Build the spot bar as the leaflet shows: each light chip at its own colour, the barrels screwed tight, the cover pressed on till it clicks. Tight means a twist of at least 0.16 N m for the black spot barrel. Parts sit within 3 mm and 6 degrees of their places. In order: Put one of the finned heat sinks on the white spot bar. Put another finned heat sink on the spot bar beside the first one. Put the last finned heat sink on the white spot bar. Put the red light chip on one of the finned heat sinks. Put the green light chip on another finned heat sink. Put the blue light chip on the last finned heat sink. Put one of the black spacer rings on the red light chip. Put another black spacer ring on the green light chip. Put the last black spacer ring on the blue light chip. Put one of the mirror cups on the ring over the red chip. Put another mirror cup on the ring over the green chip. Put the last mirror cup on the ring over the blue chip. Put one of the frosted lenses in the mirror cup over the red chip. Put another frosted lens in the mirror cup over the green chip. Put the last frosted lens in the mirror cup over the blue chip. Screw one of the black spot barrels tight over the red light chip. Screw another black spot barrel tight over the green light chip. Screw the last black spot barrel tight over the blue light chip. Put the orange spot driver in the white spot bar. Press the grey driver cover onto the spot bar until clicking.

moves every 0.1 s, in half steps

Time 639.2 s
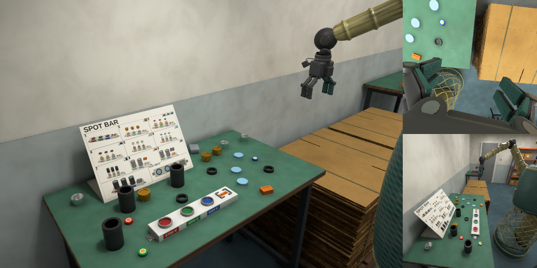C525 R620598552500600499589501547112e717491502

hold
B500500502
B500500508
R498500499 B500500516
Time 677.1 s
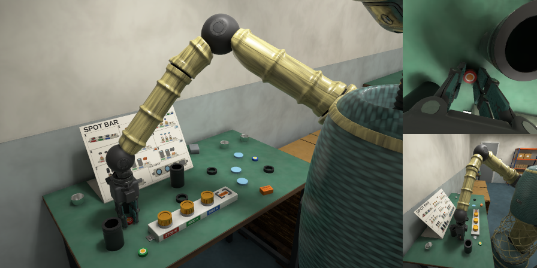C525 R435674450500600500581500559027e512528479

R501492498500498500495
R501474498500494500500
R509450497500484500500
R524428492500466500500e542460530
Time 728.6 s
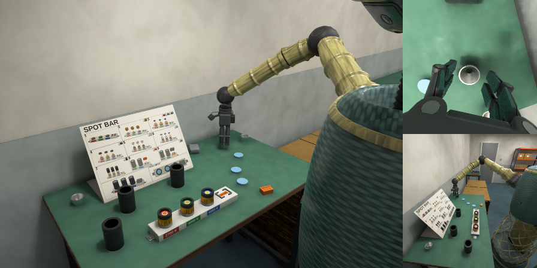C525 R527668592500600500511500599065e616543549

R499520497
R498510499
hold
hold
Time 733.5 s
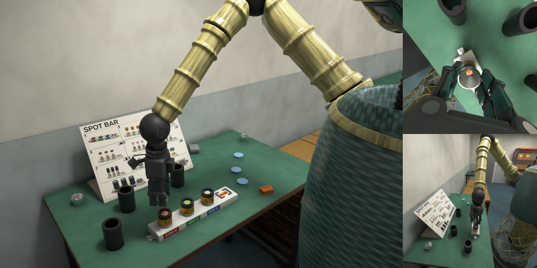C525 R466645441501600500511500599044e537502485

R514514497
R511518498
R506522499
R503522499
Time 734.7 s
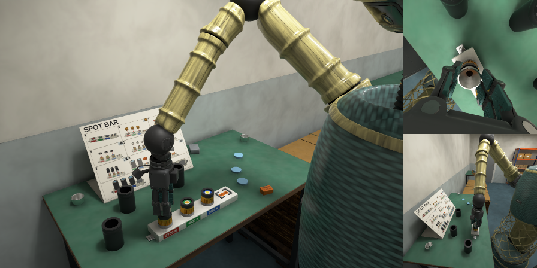C525 R468653440501600500511500599044e533505484

R500502500500498500514
hold
hold
hold
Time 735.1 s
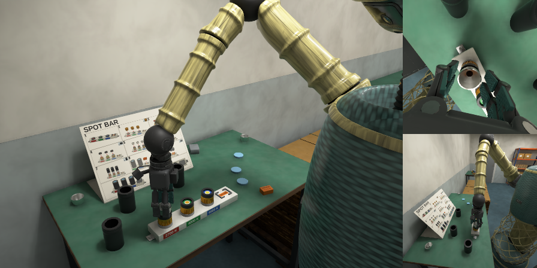C525 R468654440501600500510500599058e533505484

R500496500
R500482500
R497464501500500500508
R481452507
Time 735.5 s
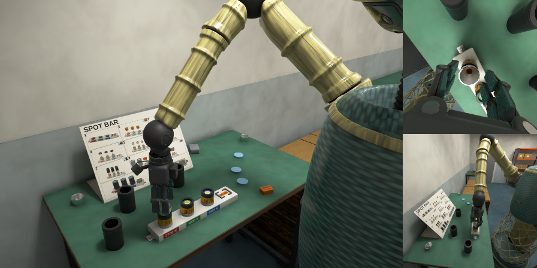C525 R468650440500600500510500599058e535503484

R460450514
R432458522e500514522
R414470529e482530519
R404482532e471538512
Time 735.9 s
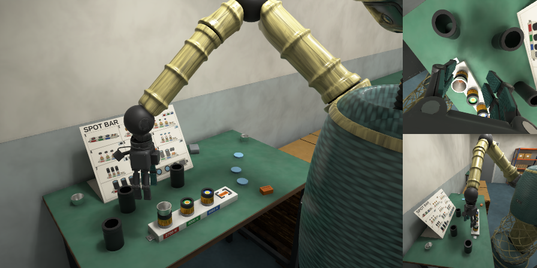C525 R451640446501600500510500599066e535506488

R401488533e465542506
R401492533e460546502
R401496533e456548497
R401498533e454552493
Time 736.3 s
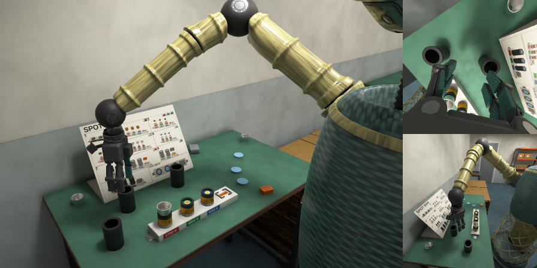C525 R430638454501600500510500599066e526516489

R399498534e453556491
R400500535e451558487
R402502536e452560482
R401504537e448568477
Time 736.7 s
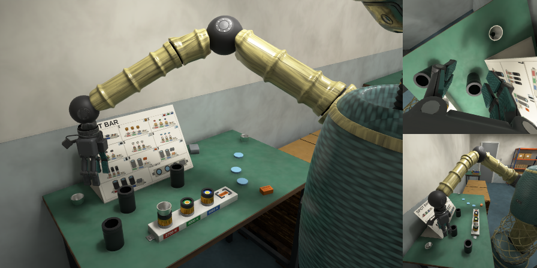C525 R408638462501600499510500599066e515530487

R402506539e448572473
R406510543e449578471
R414518543e451584470
R430540540e456588473
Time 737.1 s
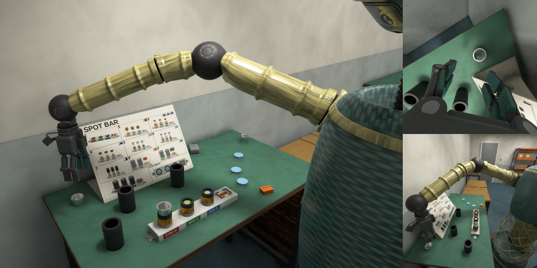C525 R388641472501600499510501599066e504548481

R447562537
R469576525
R484576513
R492560504
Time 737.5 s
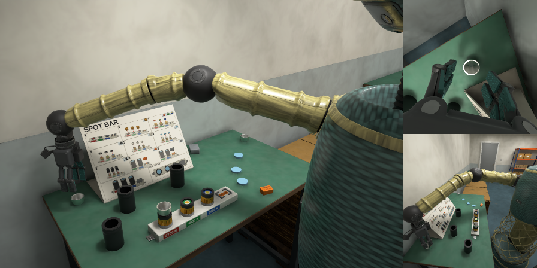C525 R382655477501600499510501599066e497565477

R497542501
R501520498502502501500
hold
hold
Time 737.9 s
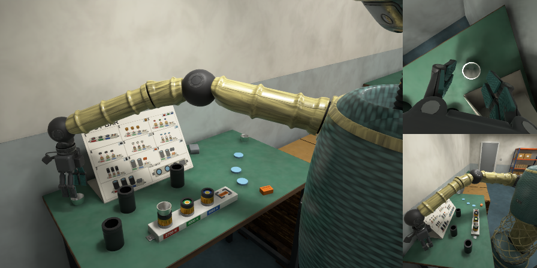C525 R382661477500600500511500599066e496568476

hold
R498514503
R499528504
R501538503
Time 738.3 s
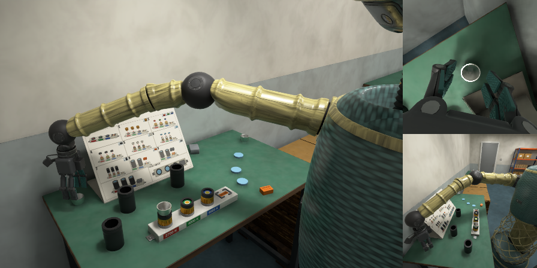C525 R381665477500600500511500599066e496570476

R501538503
R500532500
R500520500
R500510500
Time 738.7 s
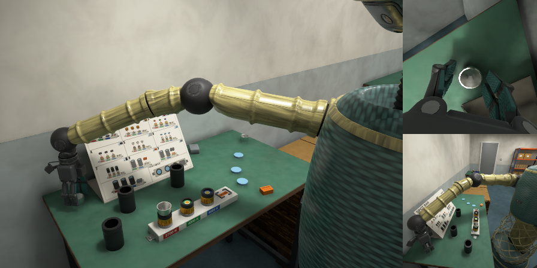C525 R381671478500600500511500599066e495575475

hold
hold
R502500501500500500472
hold
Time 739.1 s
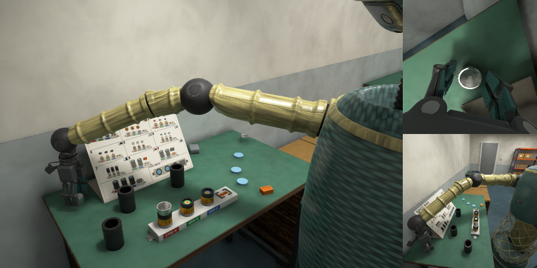C525 R382671478500600500511500599056e495575475

hold
hold
R501496498
R500480500e506490506
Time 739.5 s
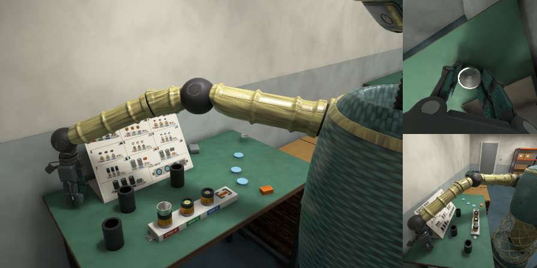C525 R382670478500600500511500599043e495575475

R500460500500500500494e509478508
R502432497e512456508
R504408493e514440507
R513398487
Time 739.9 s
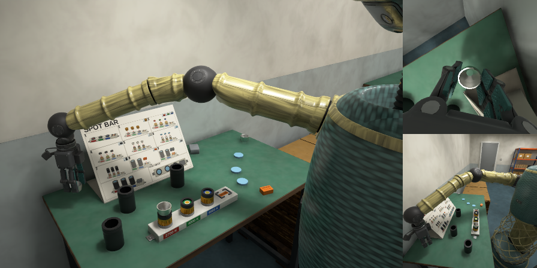C525 R382654477500600500511500599043e497566477

R523402479
R538424472
R553448463
R574470460e550416533
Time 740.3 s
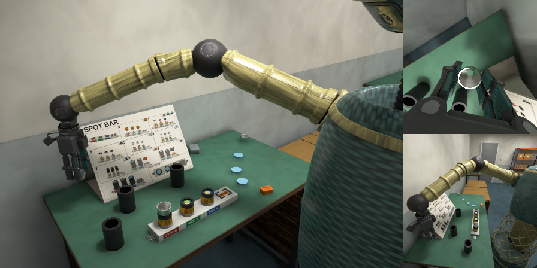C525 R392639470500600501511499599043e504546480

R593480465e557418540
R601488474e560424540
R604490478e562428536
R607494480e563432532
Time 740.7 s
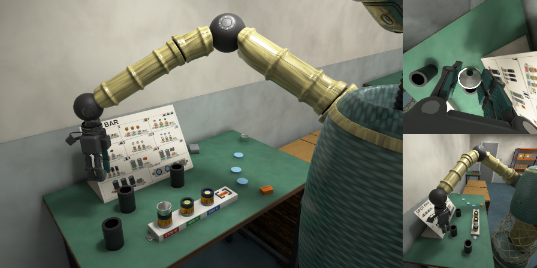C525 R411637464499600501511500599043e517528489

R608494483e563436528
R605494486e560442525
R607496487e561446524
R608498485e562448519
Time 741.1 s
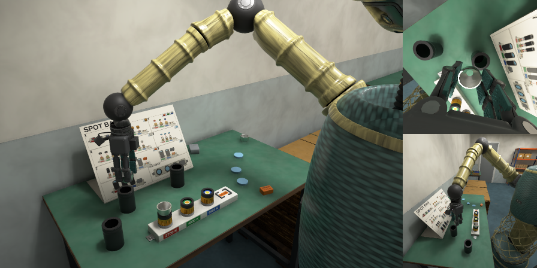C525 R435636461500600500511500599043e531514494

R607496487e561452516
R607498487e560454514
R607502487e558456510
R607506487e557460509
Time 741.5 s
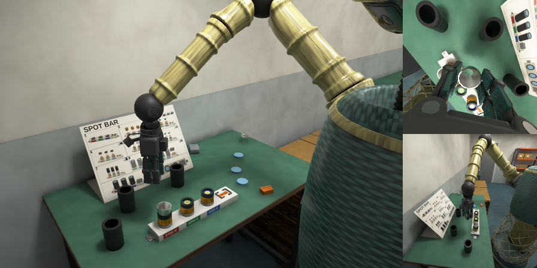C525 R459635458500600500511500599043e545504496

R605512486e550464507
R593522490e537474503
R575530492e520484499
R548532493
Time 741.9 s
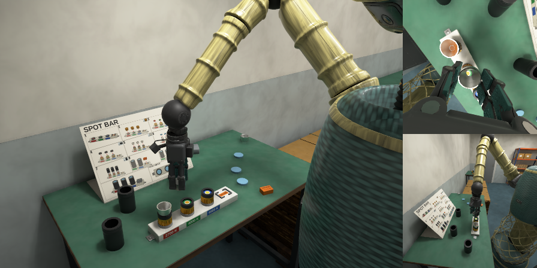C525 R479640455500600500511500599043e553497496

R521528497
R507518497
R503508499
hold
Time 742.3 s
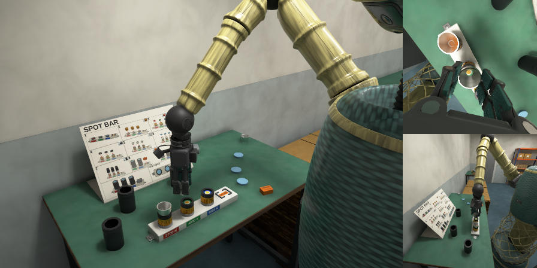C525 R482644455501600500511500599043e552498495

hold
hold
R507506497
R514510497
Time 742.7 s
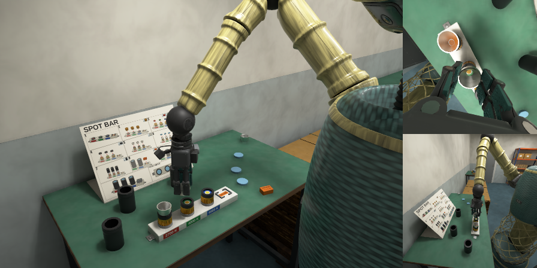C525 R483645454501600500511500599043e552498495

R516514498
R513518499
R507522500
R503522499
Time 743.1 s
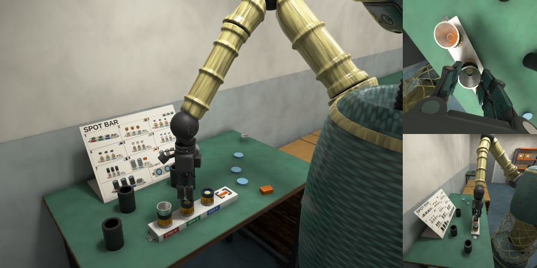C525 R486649454501600500511500599043e550498494

R501518498
R500516500
R500514500e491508503
R498514499
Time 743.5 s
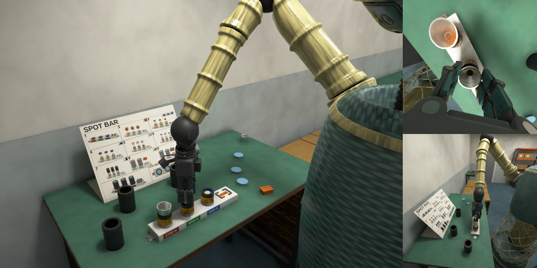C525 R486653454501600500511500599043e547500494

hold
R501502498
hold
hold
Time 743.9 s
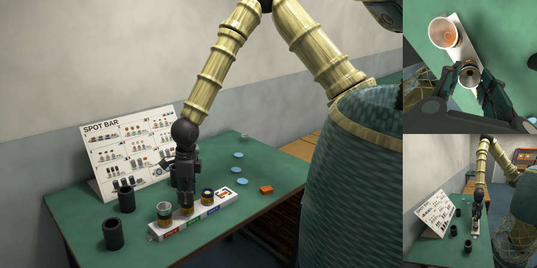C525 R486653454500600500511500599043e546500493

R500502500500500500514
hold
hold
hold
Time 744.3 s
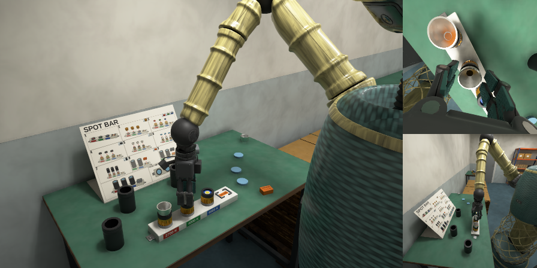C525 R486654454500600500511500599058e546500493

R500494500
R500480500
R502462504500500500508
R510454521
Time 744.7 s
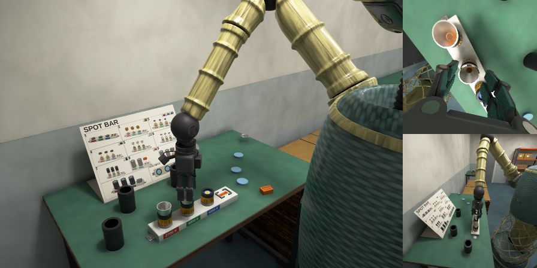C525 R486648455500600500511500599063e550498494

R518454541e564488540
R531466569e576496555
R538480590e582502561
R542490600e582508561
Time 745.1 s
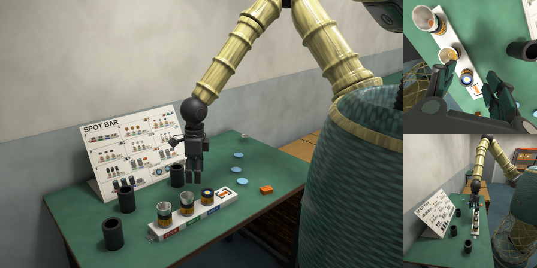C525 R493641471500600500511500599066e566497505

R544496601e579512557
R544502601e577516554
R545506602e573518549
R545506602e573520546
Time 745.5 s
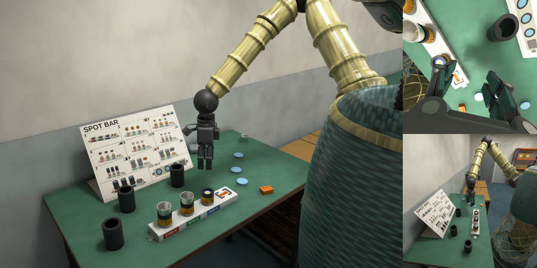C525 R503642493500600499511501599066e584501518

R545508602e574522544
R545508602e573526539
R544506601e572526536
R544506604e570528532
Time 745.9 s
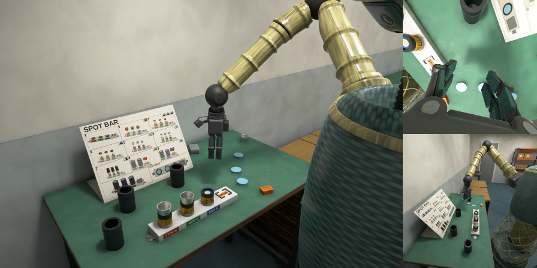C525 R513644516500600499511501599066e601507528

R544506604e568528528
R545508602e566532527
R545508602e561532524
R545506602e559532520
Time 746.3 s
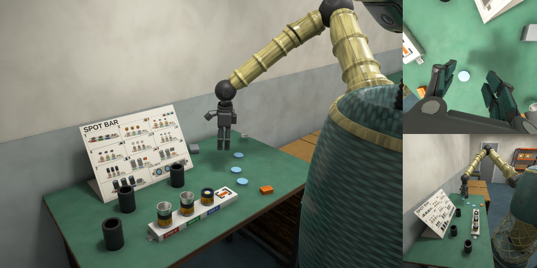C525 R522645535500600499511501599066e617514534

R545506602e554532519
R544506601e551532517
R544506601e545534515
R545506602e542534513
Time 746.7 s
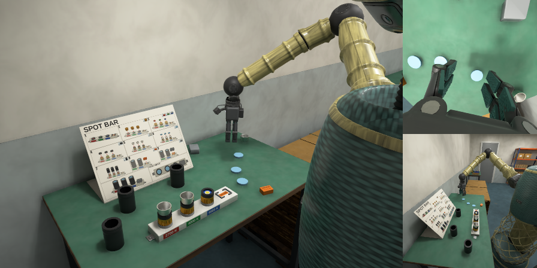C525 R533647560499600499511501599066e630522538

R544504601e537532513
R545506602e532534514
R544506601504500498500e527534513
R544508601e523534513
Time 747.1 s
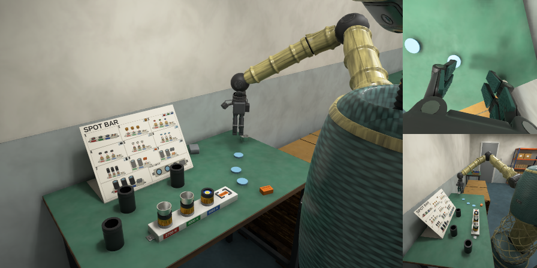C525 R543649582500600499510501599066e638531541

R542510600e516534513
R543514598e510536514
R541520597e504536515
R536528586e498540518
